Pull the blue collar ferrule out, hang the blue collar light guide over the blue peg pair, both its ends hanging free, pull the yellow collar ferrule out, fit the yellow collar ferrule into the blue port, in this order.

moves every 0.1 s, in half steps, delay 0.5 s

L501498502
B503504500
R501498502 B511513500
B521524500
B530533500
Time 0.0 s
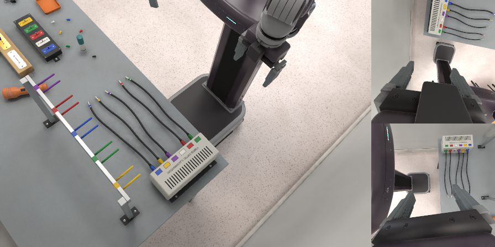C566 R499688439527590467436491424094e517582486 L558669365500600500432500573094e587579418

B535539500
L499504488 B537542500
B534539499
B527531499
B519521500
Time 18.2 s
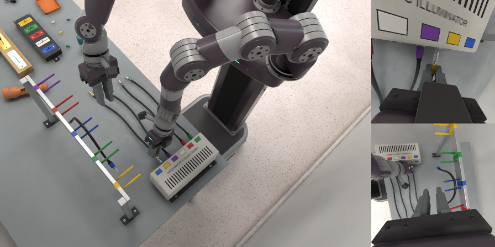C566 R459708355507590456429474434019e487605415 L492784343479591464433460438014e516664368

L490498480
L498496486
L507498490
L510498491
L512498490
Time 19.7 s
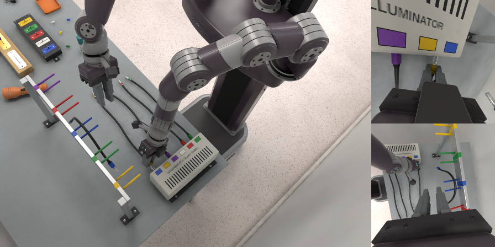C566 R459708355507590456429474434019e487605415 L489784333479591464433460438014e517665360

L522498481
L520498482
L520498482
L515498487
hold
hold
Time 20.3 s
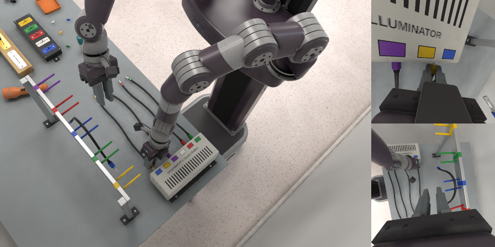C566 R459708355507590456429474434019e487605415 L491784330478591464433460438014e519665358

L507498496499500498511
hold
hold
hold
L502492506
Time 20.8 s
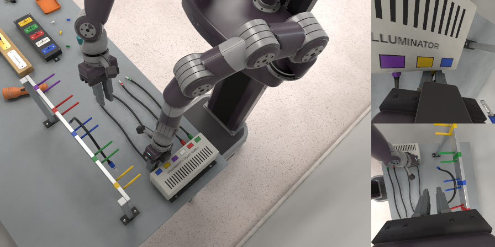C566 R458708355507590456429474434019e487605415 L493784328478591465432460438014e520665356

L503480512
L508460523
L512434534
L519420545
L526420549500498500500
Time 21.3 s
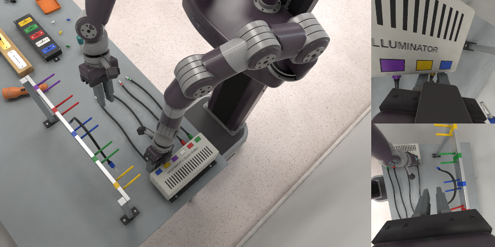C566 R459708355507590456429474434019e487605415 L494784328479591464432460438025e520664356

L526432542
L519456530
Re499504498 L511474516e494474510
L506490507
L502498501500500500500
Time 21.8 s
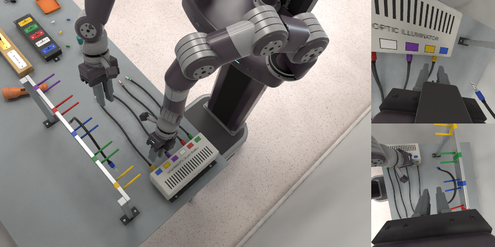C566 R459708355507590456429474434019e487605415 L497767338479591464433460438025e520646363

hold
hold
hold
hold
hold
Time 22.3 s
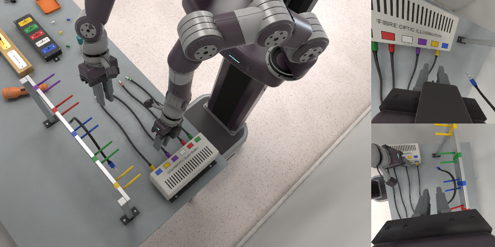C566 R459708355507590456429474434019e487605415 L500761342479591464433460438025e519640366

hold
hold
hold
hold
hold
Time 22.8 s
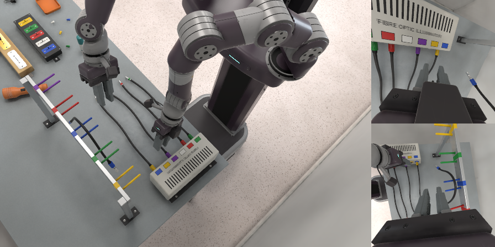C566 R459708355507590456429474434019e487605415 L500761342479591464433460438025e520640366

hold
hold
hold
hold
hold
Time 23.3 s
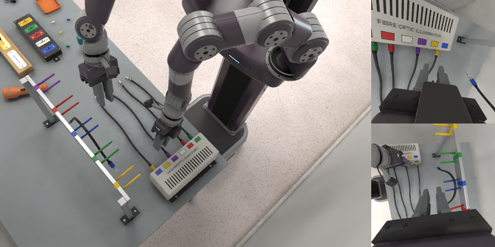C566 R459708355507590456429474434019e487605415 L500761342479591464433460438025e520640366

done
